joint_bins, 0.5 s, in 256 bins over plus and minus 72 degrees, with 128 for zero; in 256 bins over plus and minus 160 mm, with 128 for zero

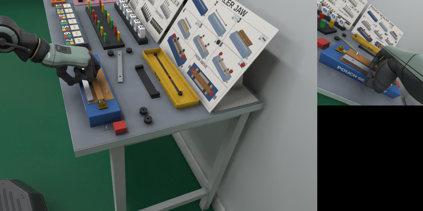R joints 5 -12 120 -4 -57 8, 543 -36 850, 24 -1 -97, 95 -21 24, 4, tips 23 39 129, 25 69 131, 8 54 75, -13 52 67. Torso joints 667. Base. Camera 375 -690 1361, 42 60 -68, 86 -51 7

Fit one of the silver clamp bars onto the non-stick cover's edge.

128 128 128 128 128 128 23 128 122 129 128 134 129 128 128 128 128 128 128 128 128 128 128
